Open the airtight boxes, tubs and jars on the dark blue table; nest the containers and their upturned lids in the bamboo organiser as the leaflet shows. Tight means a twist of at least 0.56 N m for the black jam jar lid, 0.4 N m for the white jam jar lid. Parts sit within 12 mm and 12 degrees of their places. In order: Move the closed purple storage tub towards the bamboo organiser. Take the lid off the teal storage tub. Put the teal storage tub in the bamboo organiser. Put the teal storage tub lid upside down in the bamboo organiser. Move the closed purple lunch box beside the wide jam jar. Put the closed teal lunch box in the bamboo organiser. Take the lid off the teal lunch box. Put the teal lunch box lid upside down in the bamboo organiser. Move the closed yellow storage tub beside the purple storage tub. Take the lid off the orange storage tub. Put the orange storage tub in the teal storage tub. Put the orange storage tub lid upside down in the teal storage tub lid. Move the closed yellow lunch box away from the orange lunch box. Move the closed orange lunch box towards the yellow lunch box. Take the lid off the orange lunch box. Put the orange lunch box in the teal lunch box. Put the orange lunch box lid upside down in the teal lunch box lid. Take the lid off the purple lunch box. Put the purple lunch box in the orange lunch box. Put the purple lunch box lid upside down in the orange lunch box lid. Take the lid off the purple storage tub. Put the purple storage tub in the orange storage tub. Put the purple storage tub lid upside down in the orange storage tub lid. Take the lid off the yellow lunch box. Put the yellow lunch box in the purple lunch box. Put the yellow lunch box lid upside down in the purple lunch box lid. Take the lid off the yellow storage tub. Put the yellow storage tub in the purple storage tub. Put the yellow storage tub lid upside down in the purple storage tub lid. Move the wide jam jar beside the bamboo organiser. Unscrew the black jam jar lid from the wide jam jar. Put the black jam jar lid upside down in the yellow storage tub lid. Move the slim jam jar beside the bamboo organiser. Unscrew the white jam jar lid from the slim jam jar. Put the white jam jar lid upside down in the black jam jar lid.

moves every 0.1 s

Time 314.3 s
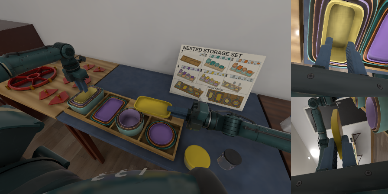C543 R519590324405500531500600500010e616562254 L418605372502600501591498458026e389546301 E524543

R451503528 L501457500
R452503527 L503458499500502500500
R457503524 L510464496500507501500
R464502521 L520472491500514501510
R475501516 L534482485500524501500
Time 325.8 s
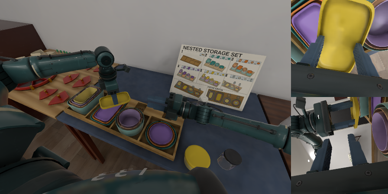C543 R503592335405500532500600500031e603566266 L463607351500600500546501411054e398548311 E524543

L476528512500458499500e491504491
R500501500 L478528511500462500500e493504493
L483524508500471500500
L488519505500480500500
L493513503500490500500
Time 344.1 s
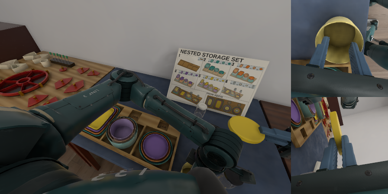C543 R583581293406495532504400498010e626578201 L542622276501600502436502423037e484563322 E524543

L500508500500500500529
L500504500
hold
hold
L500500500
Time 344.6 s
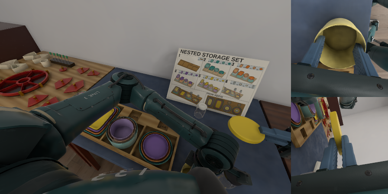C543 R583581293406495532504400498010e626578201 L543624276500600502436502423053e484564322 E524543

hold
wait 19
E497500
E481500
E457500
E438500
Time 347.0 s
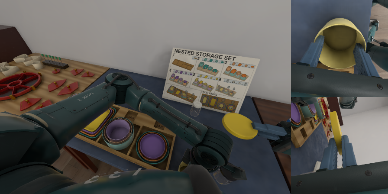C543 R578581299403495526505400499010e627578210 L539624279500600502442502419055e477564321 E520543

E440500
hold
hold
hold
hold
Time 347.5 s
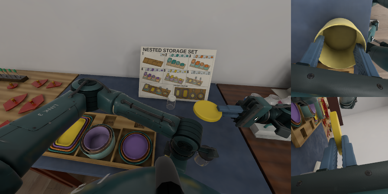C543 R561581313400495505505400500010e628578236 L527624285500600502460502408055e458564314 E508543

hold
hold
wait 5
R500500500506500500500 L499495500
R500500500514500499500 L495489501
R500500500526501498500 L486482505
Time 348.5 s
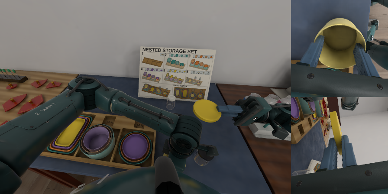C543 R561581313400496505504401484010e627579237 L525621286500600502460502408055e457563314 E508543

R500500500536501497500 L475477508
R500500500543501497500 L463475511e461482506
R500500500547501497500 L452477514e448481503
R499500500549501496500 L446480516e438483498
R499500500550501496500 L443483517
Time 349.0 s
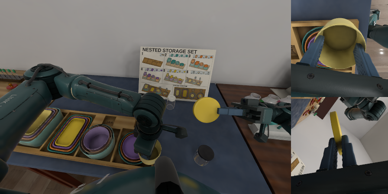C543 R561581313400498505497449414010e624585236 L501608293500600502460502408055e433554315 E508543

R500499500550500496500 L442484517
R500500499549500496500 L442485517
R500500499549500497500 L442487517
R500500500550500497500e489513502 L441490517
R500500500550499496500 L443494517
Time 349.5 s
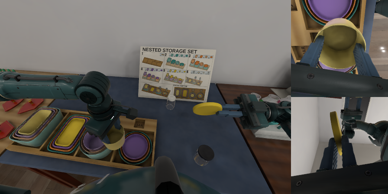C543 R562581313400501505496541409010e618593236 L469601302500600502460502408055e397548300 E508543

R499500500550499496500 L446498516
R500500500550499496500 L456502513
R500500500549498496500 L469505509500500501500
R500500500545498497500 L483506505
R500500500539499497500 L493506502
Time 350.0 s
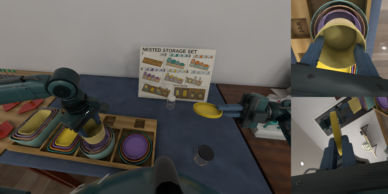C543 R562581313400503505502597476010e610601239 L452603307500600501460501408055e380547282 E508543

R500500500529499497500 L498504501
R500500500519499498500
R500500500509500500500
R500500500503500500500 L500500500
R500500500
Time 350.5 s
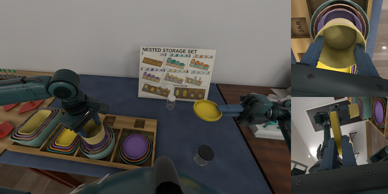C543 R562581313400504505504600501010e607603240 L451604307500600502460501408055e380547282 E508543

hold
hold
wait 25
L500506500
L500513500
L500521500e501503501
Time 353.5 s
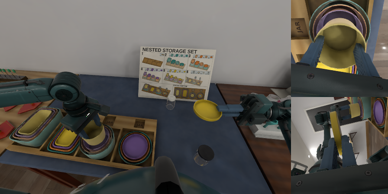C543 R562581313400504505504600501010e607603240 L451606307500600501460501408055e380548282 E508543

L500526500
L500526500
L500523500
L500515500
L500508500501500500490
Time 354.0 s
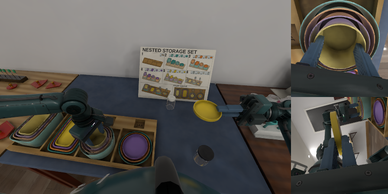C543 R562581313400504505504600501010e607603240 L451619308500600501460501408055e381552282 E508543

L500503500501500500490
L500501500500500500490
L500500500500500500491
hold
hold
